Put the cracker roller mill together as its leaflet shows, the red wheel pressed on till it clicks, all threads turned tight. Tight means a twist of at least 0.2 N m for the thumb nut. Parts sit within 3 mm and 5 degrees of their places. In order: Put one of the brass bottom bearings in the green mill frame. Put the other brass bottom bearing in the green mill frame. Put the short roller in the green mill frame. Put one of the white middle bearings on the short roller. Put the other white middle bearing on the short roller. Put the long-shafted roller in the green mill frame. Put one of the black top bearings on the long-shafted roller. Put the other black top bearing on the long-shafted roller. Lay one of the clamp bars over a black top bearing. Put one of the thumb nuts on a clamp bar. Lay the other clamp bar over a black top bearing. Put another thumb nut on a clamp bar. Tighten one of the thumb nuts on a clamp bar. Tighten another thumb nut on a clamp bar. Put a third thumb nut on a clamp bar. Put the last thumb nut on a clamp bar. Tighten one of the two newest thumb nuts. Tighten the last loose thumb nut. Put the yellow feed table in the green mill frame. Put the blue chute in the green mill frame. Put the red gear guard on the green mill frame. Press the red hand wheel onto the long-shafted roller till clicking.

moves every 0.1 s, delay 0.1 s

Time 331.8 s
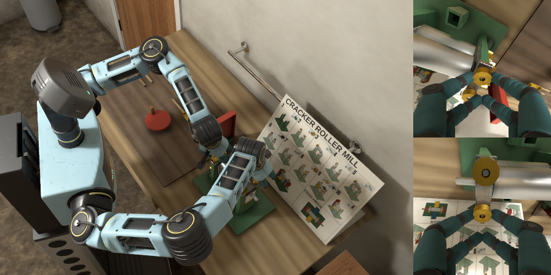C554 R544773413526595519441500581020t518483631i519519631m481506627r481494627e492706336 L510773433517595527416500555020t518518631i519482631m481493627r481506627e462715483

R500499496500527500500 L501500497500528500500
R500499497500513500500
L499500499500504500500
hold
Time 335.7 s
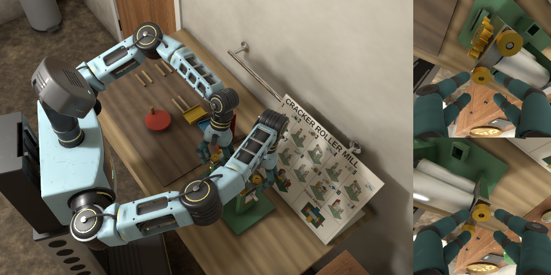C554 R539772407489594468595500469034t519475631i519525631m481525631r481475631e498720363 L507772426492594467597500475034t518525631i519475631m481475631r481525631e455709494

R506500500500434500500 L505499501500436500500
R504500501500445500500 L505499502500436500500e481459480
R502500501500459500500 L505500503500438500500e482458468
R501500500500477500500 L503500504500449500500
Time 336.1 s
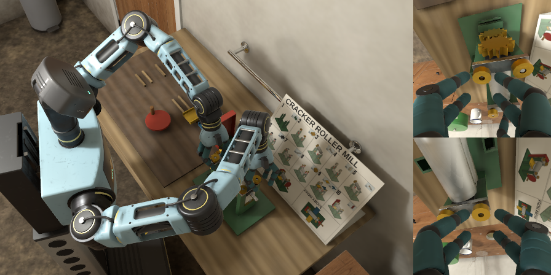C554 R542772407516594470588500548034t519475631i519525631m481525631r481475631e498716355 L510772426518594471585500552034t518525631i519475631m481475631r481525631e448697493

R500500500500490500500 L502500503500462500500
L501500503500478500500
hold
hold
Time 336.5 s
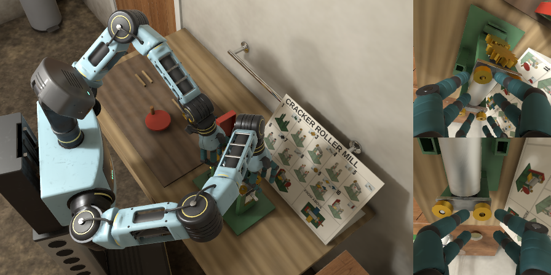C554 R543772407522594474576500565034t519475631i519525631m481525631r481475631e498716352 L511772427530594484548500588034t518525631i519475631m481475631r481525631e444687482

L498499500
hold
hold
hold
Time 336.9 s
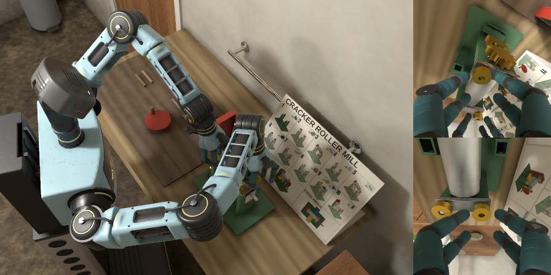C554 R543772407522594474576500565034t519475631i519525631m481525631r481475631e498716352 L511772428530594485546500589034t518525631i519475631m481475631r481525631e443686482

Rt500510500i500489500m500490500r500510500 Lt500490500i500510500m500510500r500490500
Rt500503499i500495499m500496499r500504499 Lt500497499i500505499m500504499r500495499
Rt500503500i500496500m500497500r500503500 Lt500497500i500504500m500503500r500496500
Rm500496500r500505500 Li500499500m500504500r500495500
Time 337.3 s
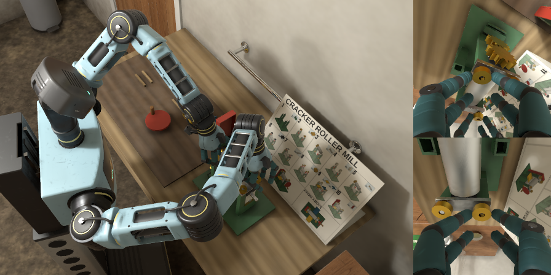C554 R543772407522594474576500564024t519480631i519520631m481520631r481480631e498716352 L511772428530594485546500589024t518520631i519479631m481480631r481520631e443686482

Rt500499501m500497501r500504501 Lt500501500
Rt500499500m500496500r500504500
Rt500503499i500496499r500502499 Lt500498499i500504499r500497499
Rt500508498i500489497m500492497r500508497 Lt500493498i500510497m500507497r500492496
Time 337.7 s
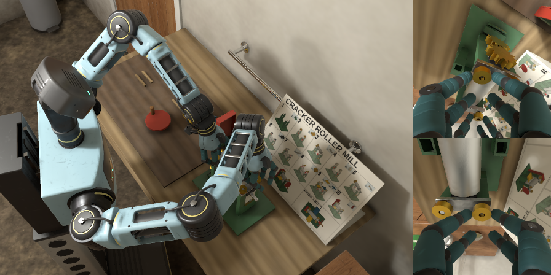C554 R543772407522594474576500564025t519478631i519520631m481517631r481483631e498716352 L511772428530594485546500589026t518521631i519479631m481483631r481516631e443686482

Rt500511496i500484494m500487494r500513494 Lt500489497i500516495m500513495r500487494
Rt500511496i500483493m500487494r500513494 Lt500490497i500516494m500513494r500487494
R498499500500507500500i500483493m500491496r500509496 L498499499500507500500t500490497i500516494m500509496
R497499499500521500500 L497499498500521500500i500516494m500505498r500495498
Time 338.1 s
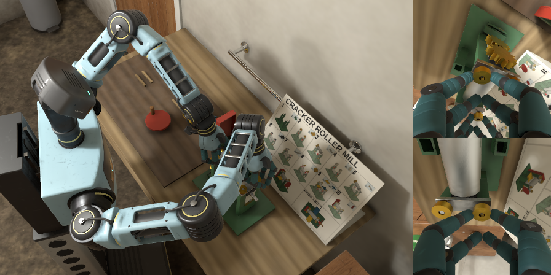C554 R543772407522594474576500564021t519481630i519518631m481507627r481494627e498716352 L511773428530594485546500589021t518518630i519481631m481493627r481506627e443686482

R495499499500537500500i500483494m500495499 L496500497500537500500
R493499499500552500500 L495500496500552500500
R492499499500561500500 L494500497499562500500
R492499500500565500500 L493500498499566500500
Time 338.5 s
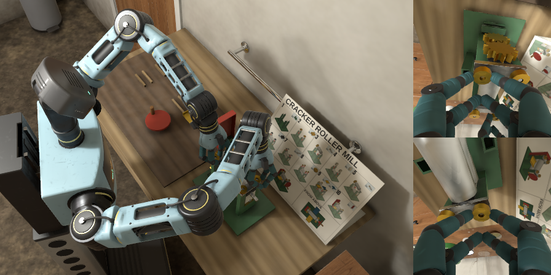C554 R542772406510594468595501530020t518481630i519517631m481506627r481494627e498717358 L510773426522594475577500564020t518518630i519482630m481493627r481505627e447694490

R492499502500567499500 L493500499499567500500
R492499504500567500500 L492500500499567500500
R493499505500567500500 L493500501499567500500e520527483
R494499506500566500500e501505498 L493500503499568500500
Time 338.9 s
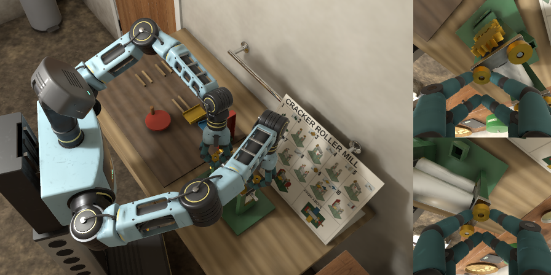C554 R538772406483594471586500450020t518481630i519517631m481506627r481494627e498721364 L507773425495594467599500487020t518517630i519481631m481493627r481505627e454709495

R496499506500567500500e502502489 L494500504500568500500
R497499507500567500500 L494500505500567499500
R499499507500567500500 L496500506500567499500
R500499507500567500500 L497500506500567500500
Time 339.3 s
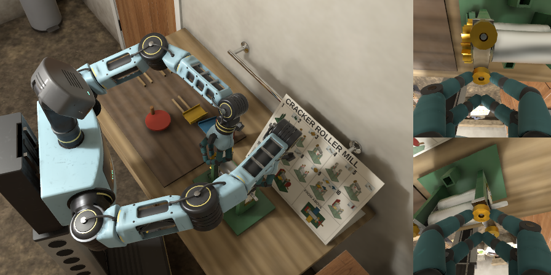C554 R536772409467594493521500402020t518481630i519517631m481506627r481494627e499722360 L504773427472594481556500417020t518517630i519481631m481493627r481505627e461716486

R502499507501567500500 L499500506500568500500
R503499506501567500500 L500500506501568500500
R505499505501567499500 L501500506501568499500e502495479
R506499504501567499500 L503499506500567499500e499492488
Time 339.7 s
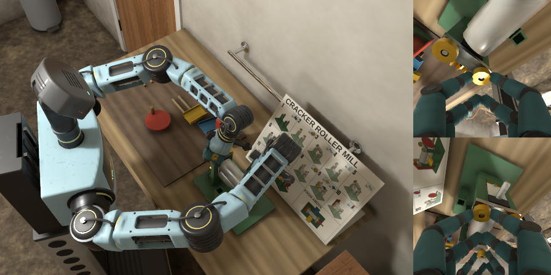C554 R537772412473594519441500419020t518481630i519518631m481506627r481494627e499721346 L504773430466594508475499403020t518517630i519481631m481493627r481505627e464719476

R507499503501567499500 L504499505500567499500e498491495
R507499501501566500500e488481478 L505500503500568499500e497492501
R507499500501566500500 L506500502501568499500
R507499498501566499500 L507499501501568499500
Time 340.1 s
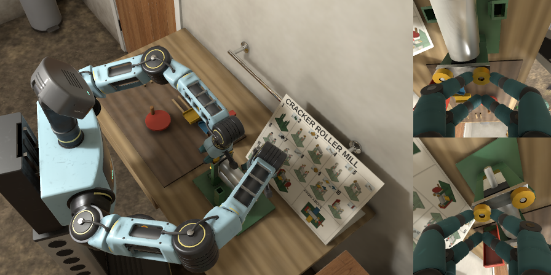C554 R540773414497594533401500490020t518482630i519518631m481506627r481494627e496716335 L506773433484594530411499454020t518517630i519481631m481493627r481505627e464716474

R506499496501567499500 L506499499500567500500
R505499495500566499500 L506499498500567500500
R504499495500561500500 L505500497500562500500
R502499495500553500500 L504499496500554499500
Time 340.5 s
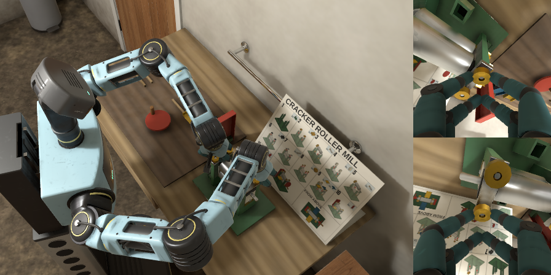C554 R543773413523594525426500567020t518482630i519518631m481506627r481494627e492707334 L509773433512594532407499536020t518517630i519481631m481493627r481505627e462713480

R501499496500538499500t500509498i499482493r500505498 L502499496500538500500
R500499497500520499500 L501499497500520500500
L500500498500507500500
L499500499
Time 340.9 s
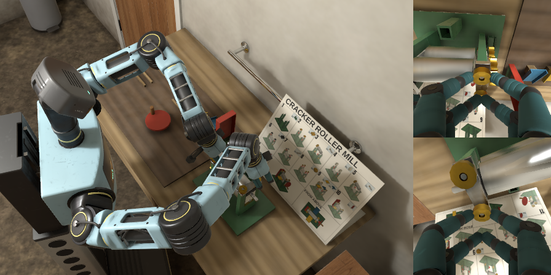C554 R544772412533594510469500595020t518482630i519518631m481506627r481494627e491702340 L511773432526594522438500578020t518517630i519481631m481493627r481505627e460713487

R500499499500500500500
hold
Rt500505499i500491497m500498499r500503499 Lt500495499i500508498m500503499r500497499
Rt500499500i500499500m500499500r500499500 Lt500501500i500501500m500501500r500501500
Rt500498500i500502500m500502500r500498500 Lt500502500i500498500m500498500r500502500
Rt500496500i500504500m500504500r500496500 Lt500504500i500496500m500496500r500504500
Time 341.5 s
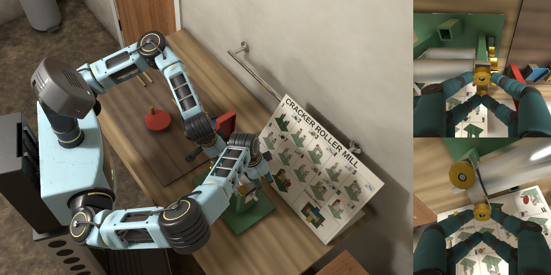C554 R544772411533594510470500595021t518482631i519519631m481507628r481493627e491701340 L511773432527594521438500579021t518518630i519481631m481492628r481506627e460713487

Rt500493500i500506499m500512501r500489501 Lt500506500i500493500m500489501r500512502
Rt500496500i500506499m500514502r500487502 L499499500t500507500i500495500m500487502r500514503
Rt500498500i500503500m500513503r500488503 Lt500503501i500498500m500488503r500513503
Rr500492502 Lm500492502r500509502
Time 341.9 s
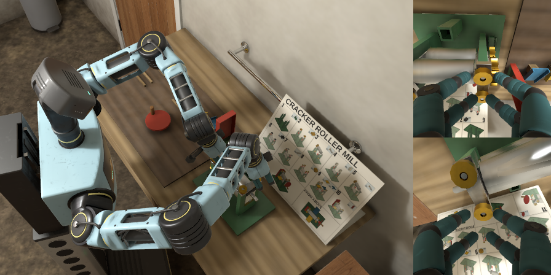C554 R544772411533594510470500595033t518475631i519525631m481516629r481484628e491701340 L511773432527594521438500579033t518525630i519475631m481484629r481515629e460713487

Ri500499500m500505501
Rr500497501 Lm500497501r500503501
R498499501500495500500 L498499501500495500500
R498499502500486500500e501502496 L498499501500486500500
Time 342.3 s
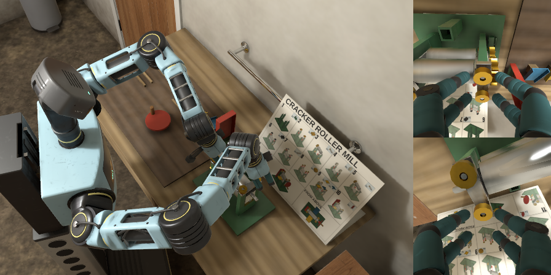C554 R544772411533594510470500595034t518475631i519525631m481524631r481477630e491701340 L511773432527594521438500579034t518526631i519475631m481476631r481524631e460713487

R497499503500471500500 L496499502500471500500
R496499504500454500500 L495499503500454500500
R495499504500441500500 L494499502500441500500e506501473
R494499504500435500500 L493499501500435500500e506503473
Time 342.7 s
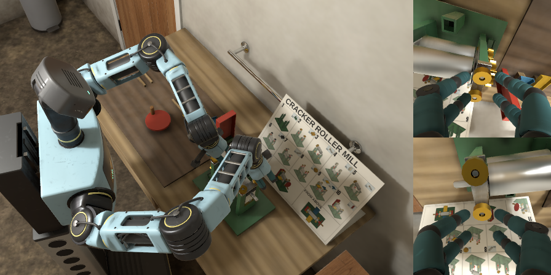C554 R543772413528594519441501581034t518475631i519525631m481525631r481476631e491704336 L510772433518594528417500555034t518526631i519475631m481475631r481525631e461713483

R493499503500434500500 L492499501501434500500
R492499503501433500500 L492499501501434500500
R492499502501433500500 L492499500501434500500
R492500500501433500500 L492499498500434499500
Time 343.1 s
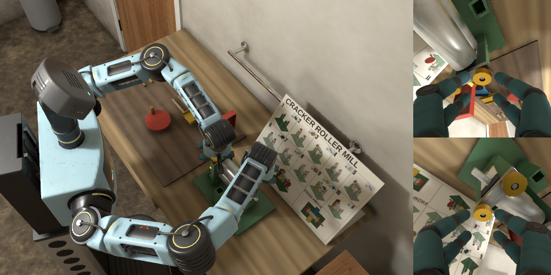C554 R541772414504594533401500512033t518475631i519525631m481525631r481475631e495714333 L507772433491594533403499476034t518525631i519475631m481475631r481525631e463715474

R492500499500433500500 L493500496500434499500
R492500497500433500500 L494500495500434499500
R493500497500433499500e508508541 L496499495500434500500e499502512
R494499496500433500500e504506544 L497499495500434500500
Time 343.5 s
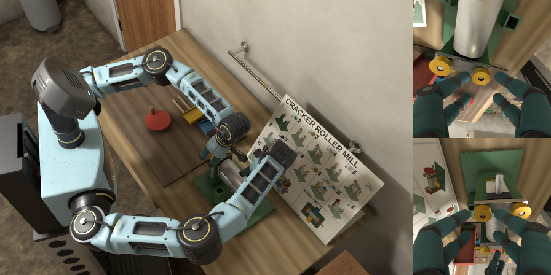C554 R538772413477594525425500434033t518475631i519525631m481525631r481475631e498721342 L504772431470594516452500412034t518525631i519475631m481475631r481525631e464718474

R495499495500433500500e502504546 L498499494500433500500
R496499494500434500500 L499500494500433500500
R498500493500434499500 L501499495500433500500
R500500493499433499500 L503499495499434500500
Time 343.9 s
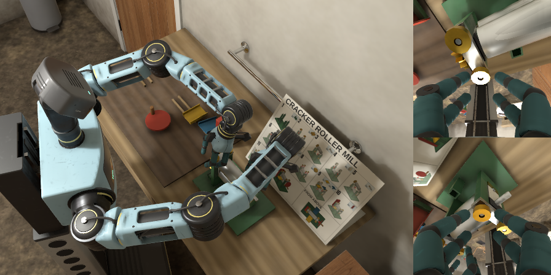C554 R537772410465594501498501400033t518475631i519525631m481525631r481475631e499722357 L504773428468594489534500406034t518525631i519475631m481475631r481525631e462717483

R501499494499433499500 L504499496499434500500
R502499494499433499500 L504499496499433500500e482481525
R504499495499433499500 L505498498500433500500e480474518
R505499495500433499500 L505498499500433500500e480469510
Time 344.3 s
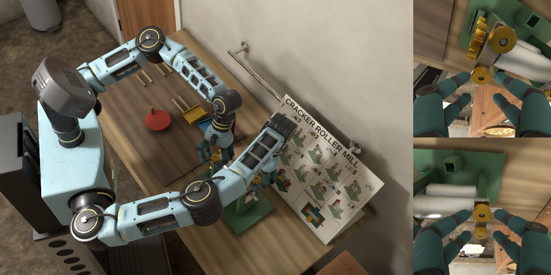C554 R538772408476594476573501432033t518475631i519525631m481525631r481475631e498722364 L506773426487594469592500462034t518525631i519475631m481475631r481525631e456712494

R506499497500433499500 L506499500500434500500e481466500
R506499499500434500500 L506499501499434500500
R506499500500434500500 L505499502500434500500
R505500502500434500500 L504500504500433500500
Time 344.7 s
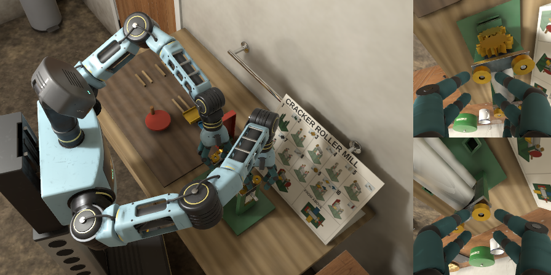C554 R541772406503594466600500509033t518475631i519525631m481525631r481475631e498718360 L509772426515594470590500543034t518525631i519475631m481475631r481525631e449699494

R504500502500440500500e498492474 L503500505500440500500
R502500502500453500500e498495479 L502500504500452499500
R501500502500469500500 L500500504500469499500
R500500502500485500500 L499500503500484500500
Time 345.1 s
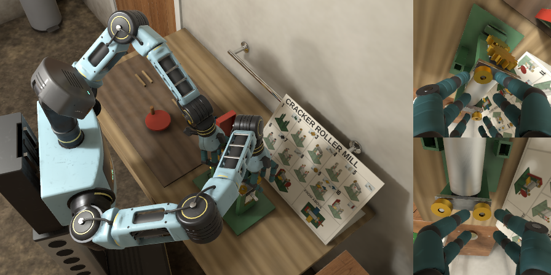C554 R543772407526594477567500575033t518475631i519525631m481525631r481475631e498715350 L511773427532594487537500593034t518525631i519475631m481475631r481525631e443686480

hold
hold
R499500500500500500500
hold
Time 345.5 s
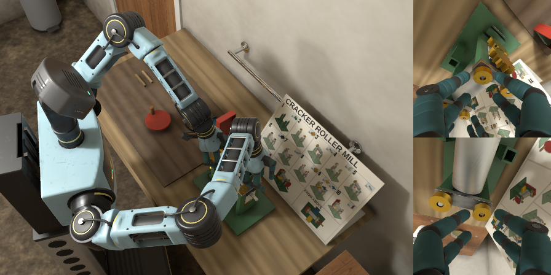C554 R544772408528594481556500583033t518475631i519525631m481525631r481475631e498715348 L512773428533594492523500597034t518525631i519475631m481475631r481525631e442684477

hold
R499499500
Rt500505500i500494500m500495500r500506500 Lt500494500i500506500m500506500r500495500
Rt500501500i500498500m500499500r500502500 Li500510500m500510500
